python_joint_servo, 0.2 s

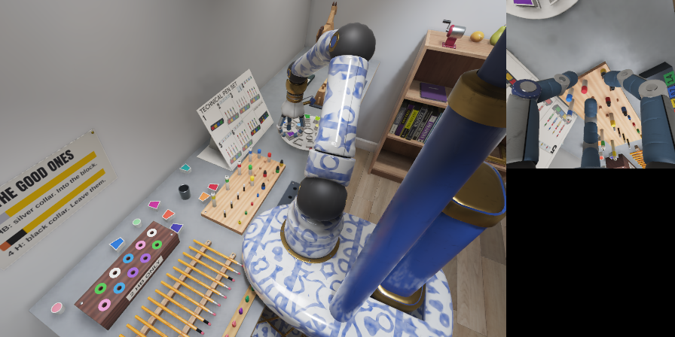R joints 83 36 26 99 -19 50 -163, 276 -431 161, 1 0 -100, -42 91 -1, 37, tips 0 -26 147, 23 14 146, -23 13 147. Torso joints 580. Base. Camera 35 428 822, 30 -64 -70, -90 -43 2
arm.servo_j([1.452, 0.627, 0.461, 1.723, -0.340, 0.865, -2.852])
arm.gripper.move(0.037)
arm.move_thumb(0.000, -0.026, 0.147)
arm.move_index(0.023, 0.014, 0.146)
arm.move_middle(-0.023, 0.013, 0.147)
torso.move(0.580)
base.move(0.000, 0.000, 0.000)

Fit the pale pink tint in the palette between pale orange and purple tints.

arm.servo_j([1.449, 0.625, 0.460, 1.725, -0.342, 0.864, -2.849])
base.move(0.010, 0.010, 0.080)
